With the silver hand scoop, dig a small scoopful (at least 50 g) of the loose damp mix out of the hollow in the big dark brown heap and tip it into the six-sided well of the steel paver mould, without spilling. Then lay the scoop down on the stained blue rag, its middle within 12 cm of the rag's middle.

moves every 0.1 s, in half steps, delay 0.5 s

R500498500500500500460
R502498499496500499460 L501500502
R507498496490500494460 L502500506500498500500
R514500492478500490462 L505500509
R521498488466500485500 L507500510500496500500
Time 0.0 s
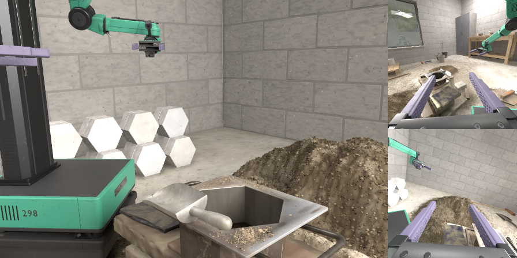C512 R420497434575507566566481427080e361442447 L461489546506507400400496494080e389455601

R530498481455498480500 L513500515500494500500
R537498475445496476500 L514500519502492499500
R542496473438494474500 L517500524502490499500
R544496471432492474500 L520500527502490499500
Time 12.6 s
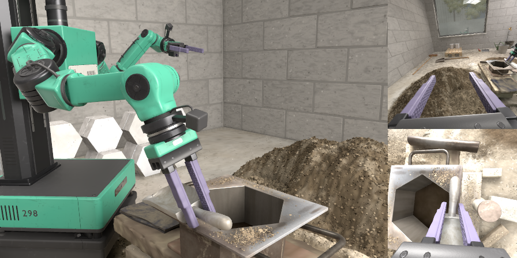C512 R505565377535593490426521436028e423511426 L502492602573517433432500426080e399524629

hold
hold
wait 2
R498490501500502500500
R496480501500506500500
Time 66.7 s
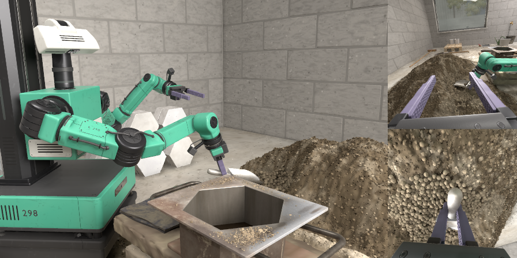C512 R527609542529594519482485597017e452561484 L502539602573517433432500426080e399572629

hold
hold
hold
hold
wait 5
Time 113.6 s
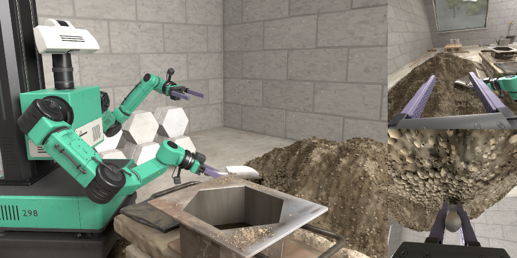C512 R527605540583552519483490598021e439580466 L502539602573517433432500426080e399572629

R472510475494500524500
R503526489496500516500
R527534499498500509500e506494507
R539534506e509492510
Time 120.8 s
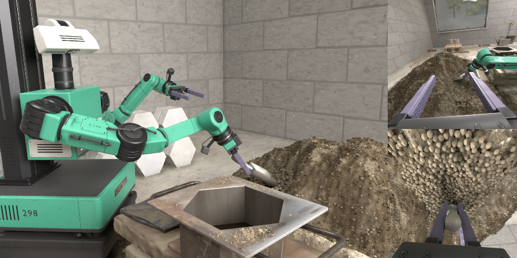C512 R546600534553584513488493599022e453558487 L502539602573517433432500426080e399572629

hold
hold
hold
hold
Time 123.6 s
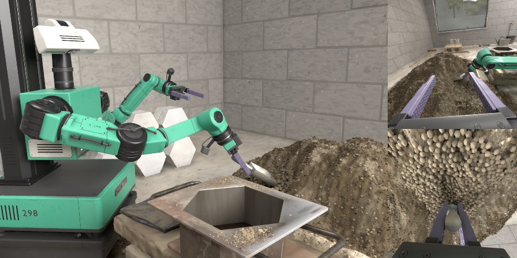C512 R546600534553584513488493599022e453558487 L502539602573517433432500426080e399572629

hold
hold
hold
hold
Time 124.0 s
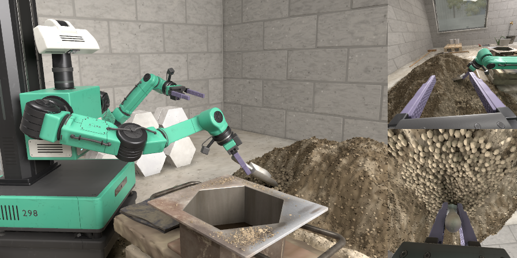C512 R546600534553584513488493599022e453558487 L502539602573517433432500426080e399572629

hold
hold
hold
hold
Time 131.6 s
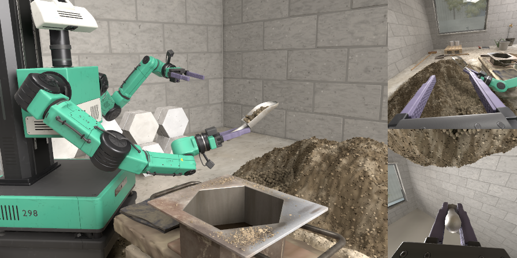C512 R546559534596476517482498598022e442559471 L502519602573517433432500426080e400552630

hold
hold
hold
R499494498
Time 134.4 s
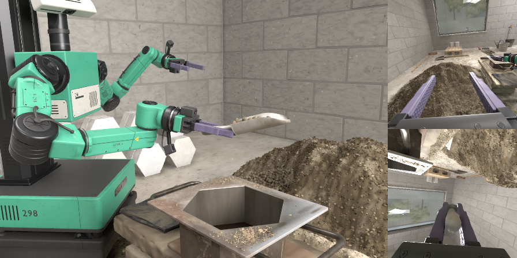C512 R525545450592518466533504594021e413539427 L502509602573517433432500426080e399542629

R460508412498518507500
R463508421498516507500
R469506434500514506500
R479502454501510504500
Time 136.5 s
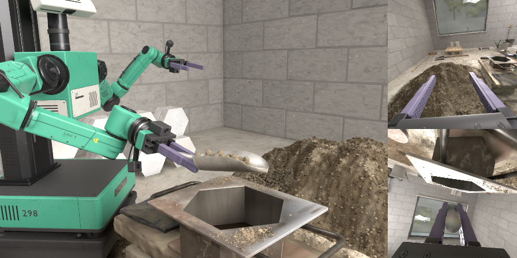C512 R505552406575530442557514581022e395513415 L502509602573517433432500426080e399542629

R491492482474500539500
R492484488472498539500
R494480493472496539500
R497478497471494537500e523522506
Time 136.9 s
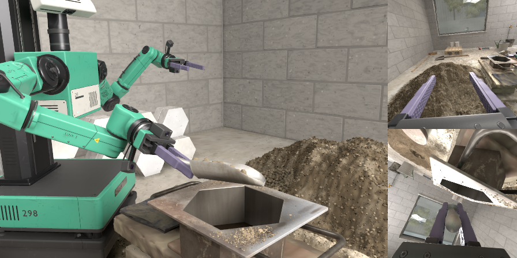C512 R502554401568535436554534577022e396513415 L502509602573517433432500426080e399542629

R499478498471492537500e523518506
R502480499471492537500e525520507
R504484499469490538500
R506484500469488536500
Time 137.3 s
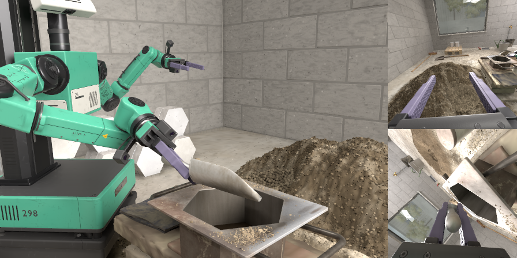C512 R500553397557541429539563567021e398517415 L502509602573517433432500426080e399542629

R509486504468486534500
R514488504468486534500
R516490504470486533500
R516490506470484533500
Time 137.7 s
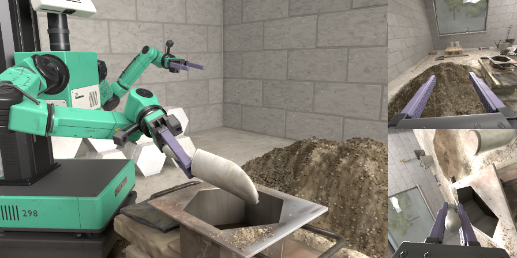C512 R500550397549542424516582555021e403522417 L502509602573517433432500426080e399542629

R514490506469482532500
R516492506469480532500
R516492506472480533500
R514494504475482530500
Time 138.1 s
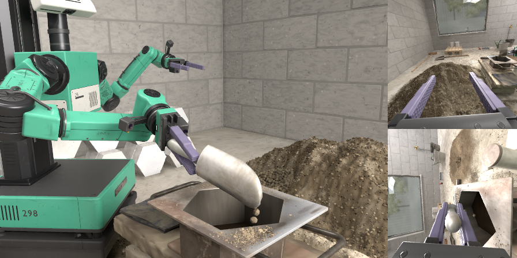C512 R502547397545536418483593531021e407525419 L502509602573517433432500426080e399542629

R511492503479486523500
R509494502485490515500
R505496503491492511500
hold
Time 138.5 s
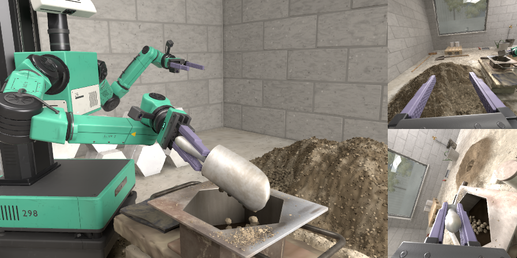C512 R506545398548529417457590506021e410527420 L502509602573517433432500426080e399542629

hold
hold
hold
hold
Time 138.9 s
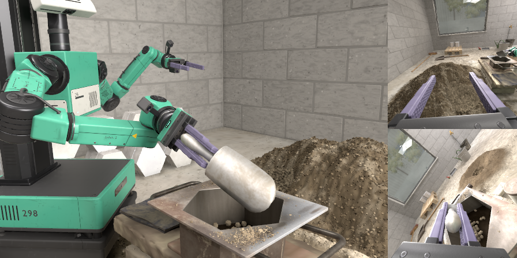C512 R509545399551525418442581489021e411526420 L502509602573517433432500426080e399542629

R498498501503500495500
R494496502508500491500
R491494505515502485500
R488492508521504477500
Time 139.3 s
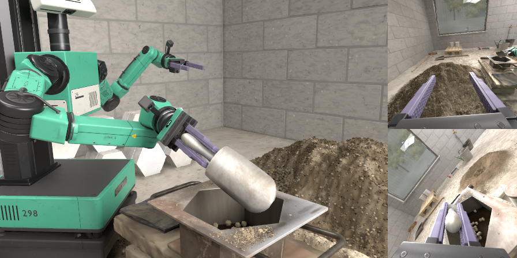C512 R509544399552525419439578485021e410526420 L502509602573517433432500426080e399542629

R484488509527506471500
R482488511533506470500
R484488511537504469500
R484486511537504469500
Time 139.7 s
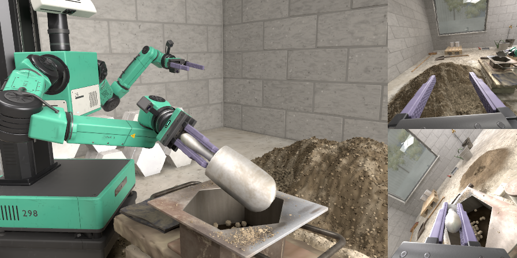C512 R509544399553525419442580487021e409525419 L502509602573517433432500426080e399542629

R484486511539502470500
R485488513539500470500
R482492516540496472500
R479496521539492476500
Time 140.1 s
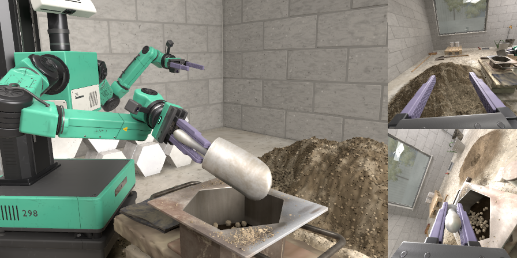C512 R506543401556531423459591506021e405522417 L502509602573517433432500426080e399542629

R473502530538486481500
R471506537539480485500e432424517
R468510542538476487500
R467514545538476489500
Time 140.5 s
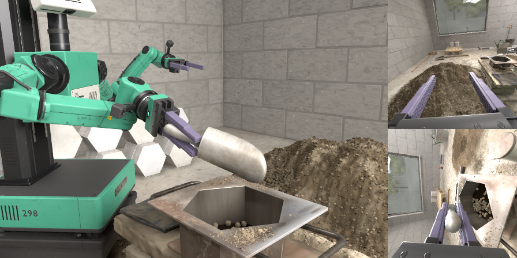C512 R502540404563538433481592534021e397513415 L502509602573517433432500426080e399542629

R467516545538474493500
R469514546538472495500
R469514546539472497500
R472514548539470499500
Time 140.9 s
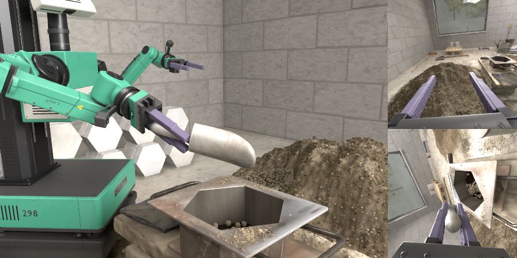C512 R497541410576545452489580558021e384495417 L502509602573517433432500426080e399542629

R474516547538470502500
R474516547538470504500
R476514548538470508500
R478514548536470510500
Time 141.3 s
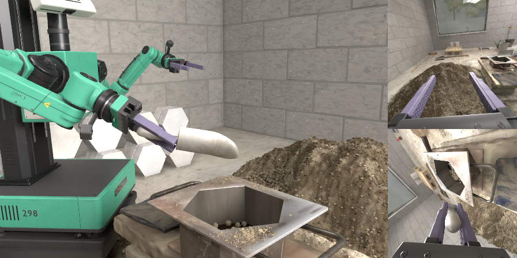C512 R490544421585550482480561576021e371489422 L502509602573517433432500426080e399542629

R480526545532472510500
R482536538527476509500
R487552533521482509500
R489566528514486506500
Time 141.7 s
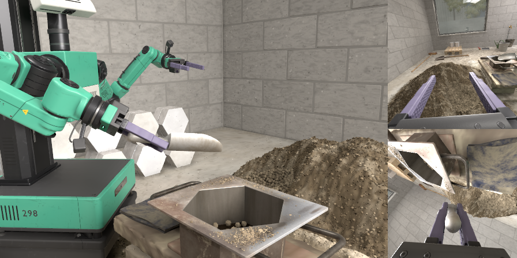C512 R484548431584551516462536585021e365492424 L502509602573517433432500426080e399542629

R490576522509490504500
R491580519505492505500
R492578517505492505500
R492574515505494503500
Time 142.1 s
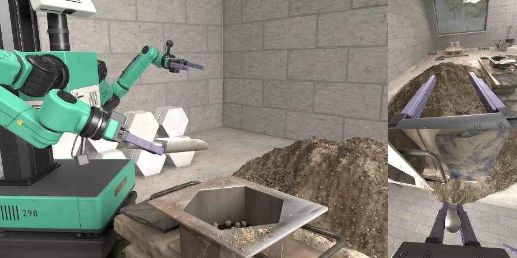C512 R480553441574549545443512581021e370492422 L502509602573517433432500426080e399542629

R493562510502496501500
R496550507501498502500
R497536505
R498524501
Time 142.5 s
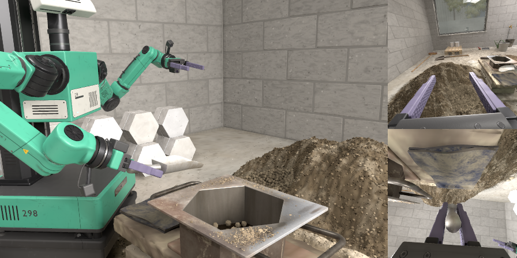C512 R478570446568548556435502576021e377500418 L502509602573517433432500426080e399542629

R499514498500500500500
R500508500
hold
hold
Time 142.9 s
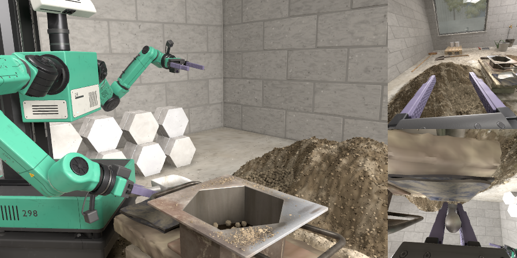C512 R477584449564547560432499574021e383506415 L502509602573517433432500426080e399542629

hold
hold
hold
R498502499
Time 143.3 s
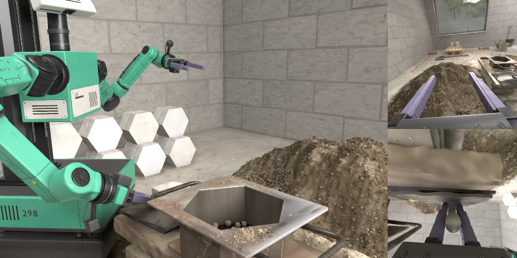C512 R477588449564547560432498574021e386508415 L502509602573517433432500426080e399542629

hold
R500500500
hold
hold
R500500500500500500513
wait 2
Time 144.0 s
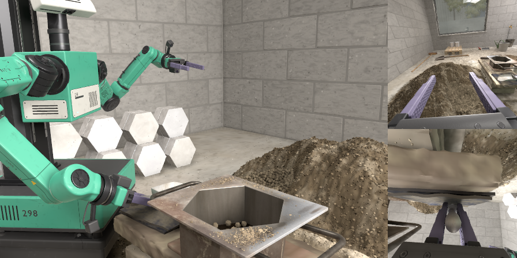C512 R476589449564547560432499574021e386508415 L502509602573517433432500426080e399542629

R498498501
hold
hold
R500498500
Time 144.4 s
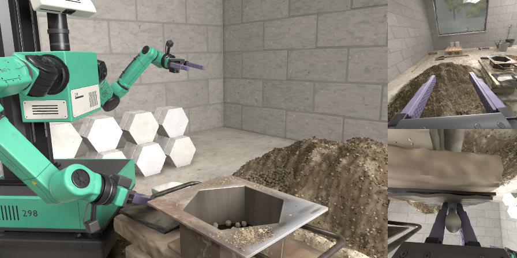C512 R477589449564547560432499574034e386508415 L502509602573517433432500426080e399542629

hold
hold
hold
hold
hold
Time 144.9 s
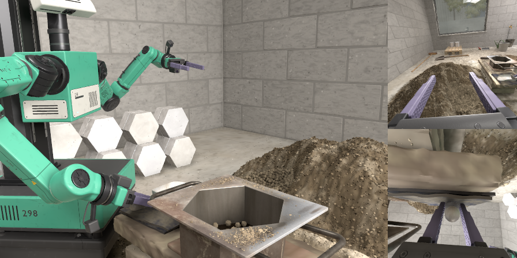C512 R476589449564547560432498574034e386508415 L502509602573517433432500426080e399542629

hold
hold
hold
hold
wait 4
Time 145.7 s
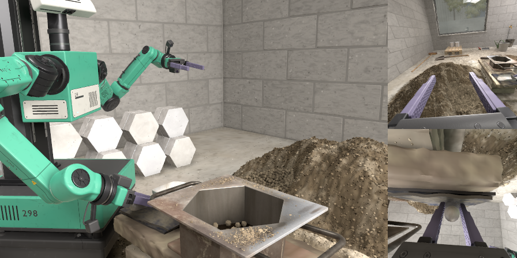C512 R476589449564547560432498574034e386508415 L502509602573517433432500426080e399542629

hold
hold
hold
hold
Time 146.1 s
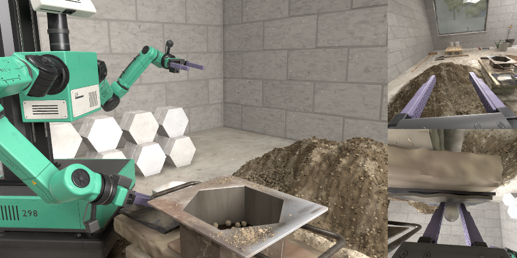C512 R476589449564547560432498574034e386508415 L502509602573517433432500426080e399542629

hold
hold
hold
hold
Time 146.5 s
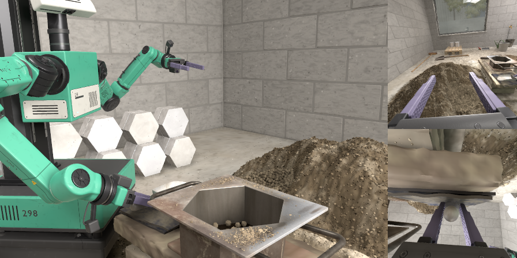C512 R476589449564547560432498574034e386508415 L502509602573517433432500426080e399542629

hold
hold
hold
hold
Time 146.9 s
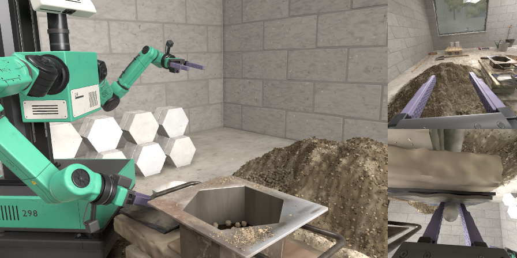C512 R476589449564547560432498574034e386508415 L502509602573517433432500426080e399542629

hold
hold
hold
hold
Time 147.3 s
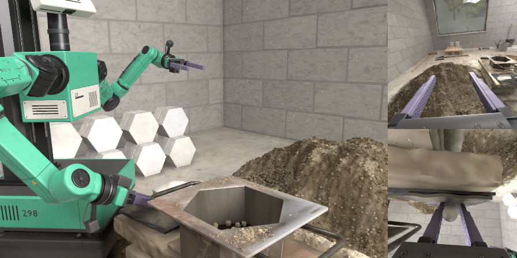C512 R476589449564547560432498574034e386508415 L502509602573517433432500426080e399542629

hold
hold
hold
hold
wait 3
